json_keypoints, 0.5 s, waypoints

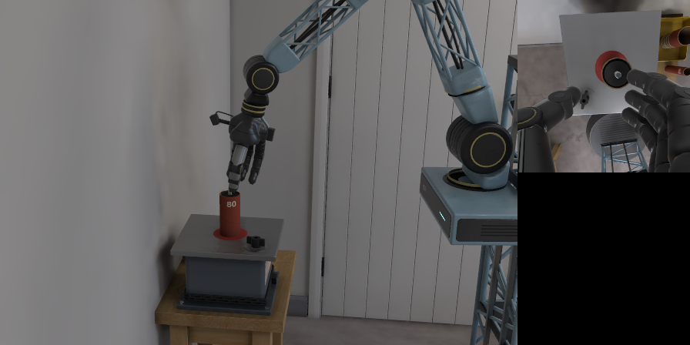R 677 28 344, 20 -4 -98, -22 -98 0, 60, tips 0 -43 176, 30 39 178, 0 40 178, -30 39 178. Camera 627 1778 952, 0 -95 -32, -100 0 1
{"arm": {"points": [653.3, 33.3, 461.3, 685.9, 66.8, 343.9, 668.5, -10.8, 343.8], "thumb": [0.0, -43.1, 176.4], "index": [30.3, 38.7, 178.3], "middle": [0.0, 39.7, 178.4], "ring": [-30.3, 39.1, 178.1]}}

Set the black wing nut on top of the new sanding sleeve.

{"arm": {"points": [631.3, 88.3, 403.8, 642.2, 115.9, 283.8, 619.8, 60.9, 283.8], "thumb": [0.0, -32.1, 175.5], "index": [30.3, 30.3, 178.3], "middle": [0.0, 30.1, 178.3], "ring": [-30.3, 30.8, 178.0]}}
